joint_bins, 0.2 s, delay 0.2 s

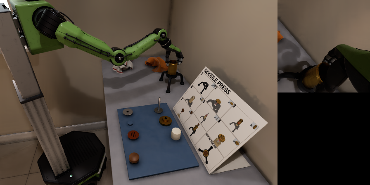R joints 49 16 63 -76 1, 702 -350 170, -4 -17 -98, 97 -23 0, 60, tips 15 8 125, 21 86 126, 4 79 126, -12 77 121. Torso joints 774. Base. Camera -129 -1072 701, 49 65 -58, 80 -60 0

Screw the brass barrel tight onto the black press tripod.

128 128 127 128 128 136 128 130 128 128 126 128 128 128 128 128 127 128 128 128 128 128
